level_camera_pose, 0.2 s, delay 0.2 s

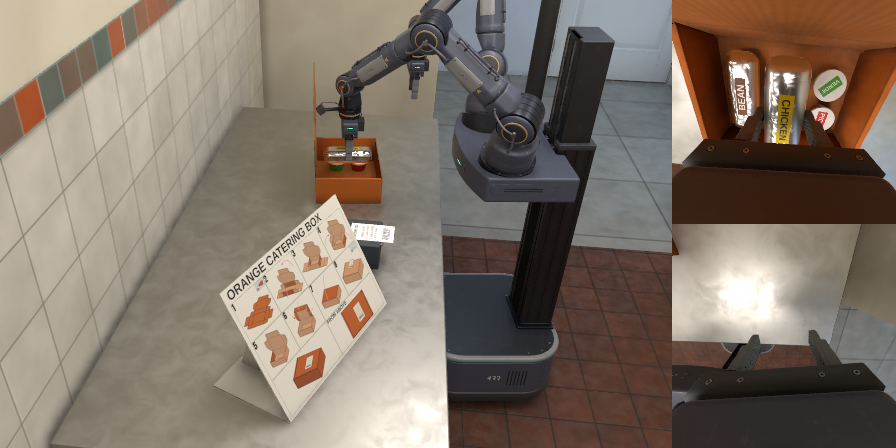R 285 885 2190, 0 100 0, -1 0 100, 70. L 54 942 1830, 0 100 0, -2 0 100, 56. Base. Camera 1046, 1 55 83, 100 -2 0
R571721798500600500499500600070 L514735708500600500498500600056 B500500500

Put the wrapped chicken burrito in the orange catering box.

L514750708500600500498500600053
